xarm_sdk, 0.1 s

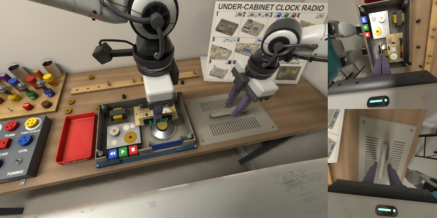R 391 -309 45, -1 1 -100, -100 -3 1, 38. L 356 -32 132, 1 0 -100, 100 3 1, 1. Base. Head -10 55. Camera 141 -13 465, 56 -10 -82, -17 -99 0
right.set_servo_cartesian([390.8, -309.3, 45.5, 179.6, 0.4, -88.2])
right.set_gripper_position(256)
left.set_servo_cartesian([356.2, -32.1, 131.6, 179.7, -0.1, 91.5])
left.set_gripper_position(5)
base.move(0.0, 0.0, 0.0)
head.move(-9.9, 55.1)

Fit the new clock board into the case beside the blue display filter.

right.set_servo_cartesian([392.2, -311.7, 39.8, 179.9, 0.2, -88.2])
left.set_servo_cartesian([324.0, -47.3, 123.4, 180.1, 0.1, 91.5])
left.set_gripper_position(0)
